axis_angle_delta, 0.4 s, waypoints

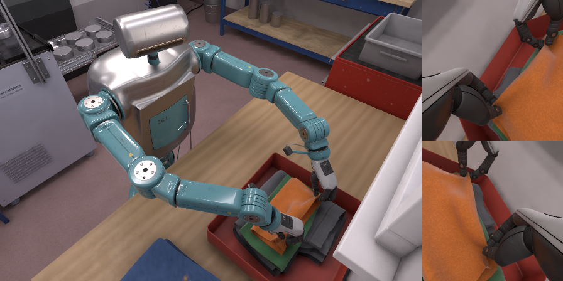R 744 -97 98, 6 4 -100, 84 54 7, 0, tips 17 41 123, 16 57 125, 4 55 124. L 754 82 119, 6 -2 -100, -91 41 -7, 0, tips 15 -42 123, 17 -57 125, 4 -55 124. Base. Camera 780 -483 867, -44 51 -74, 76 65 0

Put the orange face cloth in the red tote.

right position: 0.2 0.0 0.0; rotation: -0.56 -0.83 0.00 0.1; thumb: 0.1 1.6 -0.7; index: 0.4 -1.6 -0.6; middle: 0.0 -0.5 -0.2
left position: 0.2 -0.1 0.0; rotation: 0.22 -0.79 -0.57 0.1; thumb: 0.3 -1.6 -0.7; index: 0.2 1.4 -0.6; middle: 0.1 0.4 -0.2
base: 0.0 0.0 0.0
